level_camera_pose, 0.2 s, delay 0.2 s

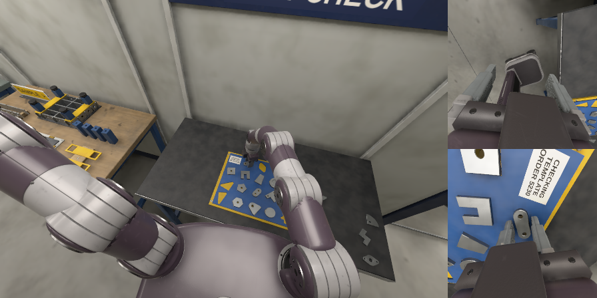R 143 848 538, 0 100 1, -21 -1 98, 33. L -426 680 210, 0 100 0, 65 0 76, 94. Base. Camera 875, 0 80 60, 100 0 0
R536712384500600501479499598033 L393670302500600500565500576094 B500500500

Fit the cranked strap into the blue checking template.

R537706383500600501483499598033
